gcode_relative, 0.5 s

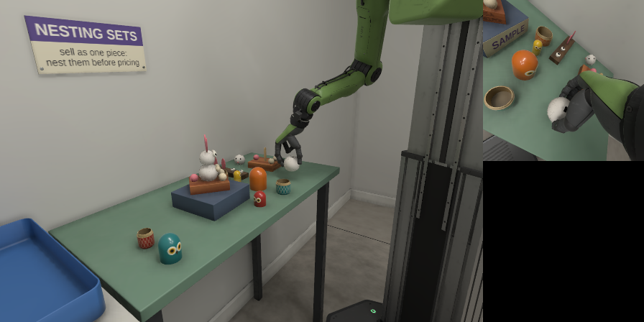R 238 -329 67, -13 20 -97, 50 -83 -24, 49, tips 15 11 125, 24 75 126, 6 75 125, -10 42 56. Base. Camera 732 516 376, -33 -90 -29, -93 36 -5

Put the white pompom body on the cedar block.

G91 G1 X-0.5 Y-0.5 Z-0.1 A0.0 B0.0 C0.0 S33.6
M100 (ring) -1.0 0.8 0.4
M100 (base) 0.0 0.0 -7.7
